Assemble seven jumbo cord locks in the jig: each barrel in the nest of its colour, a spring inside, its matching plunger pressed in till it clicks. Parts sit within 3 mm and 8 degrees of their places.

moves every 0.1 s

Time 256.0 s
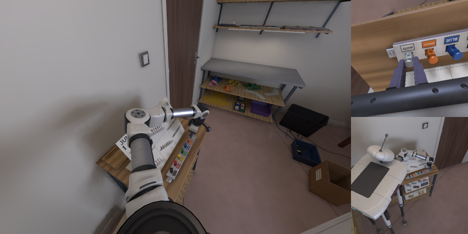C541 R526659384485599508455501411016e462577333

R499501500499500500511
R500500500
hold
R500500499
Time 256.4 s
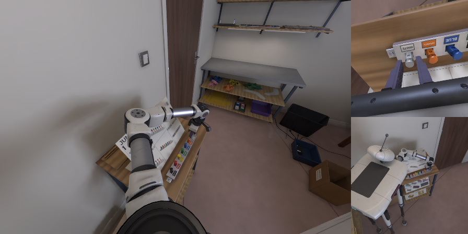C541 R526659383485599508455500411028e462577332

hold
hold
hold
R500493500
R500484500
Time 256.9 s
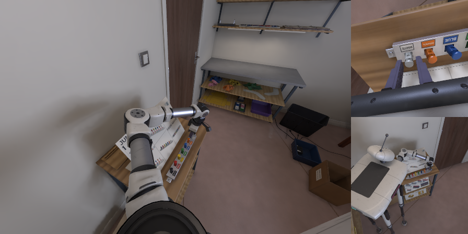C541 R526658383485599508455500411028e462576332

R500475500
R500468500
R502460497
R503457494
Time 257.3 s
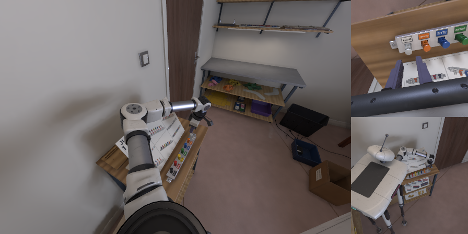C541 R526645383485599508454500411028e461569331

R504461492
R504469493
R502483496
R501494499
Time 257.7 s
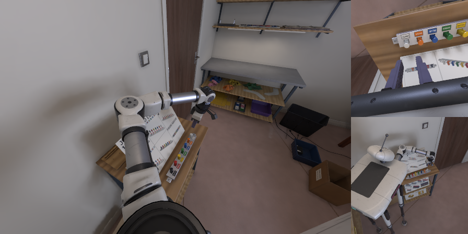C541 R528631380485599508454501411028e460562330

hold
hold
hold
hold
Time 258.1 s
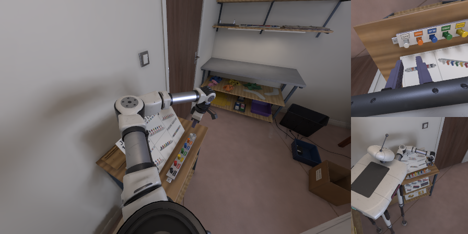C541 R528631380485599508455500411028e460562330

hold
hold
hold
hold
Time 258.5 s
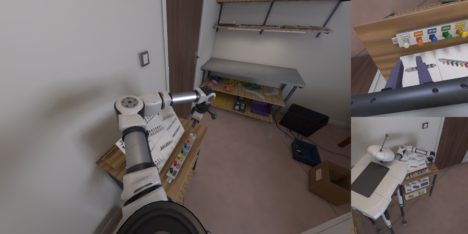C541 R528631380485599508455500411028e460562330

done
